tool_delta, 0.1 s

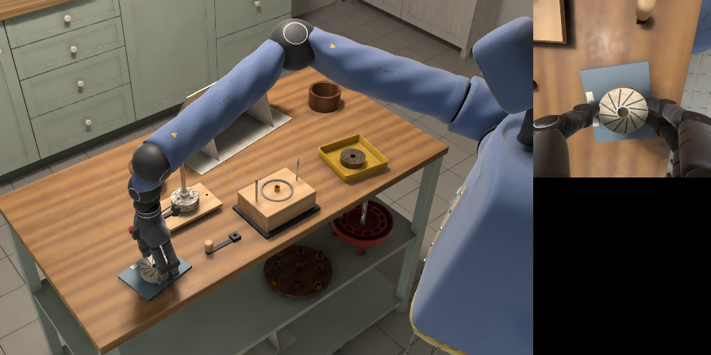R -266 1234 1117, 0 100 1, 62 1 -78, 71, tips 0 -46 176, 15 46 178, -15 48 178. Camera 2122, 1 64 76, 100 -1 0

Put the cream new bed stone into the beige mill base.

R510499469500500500485t500526494i500480497m500478497
